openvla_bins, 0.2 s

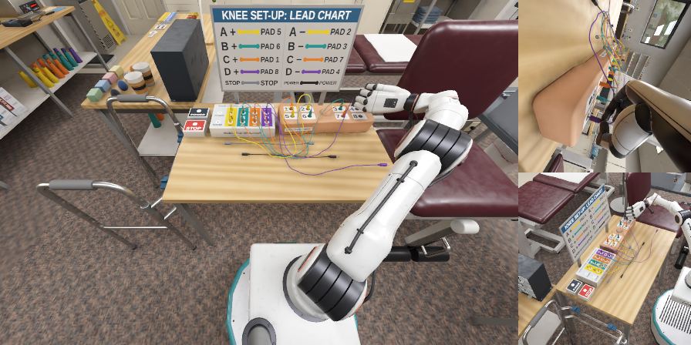R 466 -336 861, -16 -52 84, -99 9 -13, 0, tips 24 55 155, 26 76 157, 9 62 103, -14 57 92, -31 56 83. Base. Head 0 54. Camera 625, 0 -58 -81

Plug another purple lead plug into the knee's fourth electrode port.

128 128 128 128 128 128 0 128 128 128 128 128 128 128 128 127 128 129 127 128 128 127 128 128 128 128 128
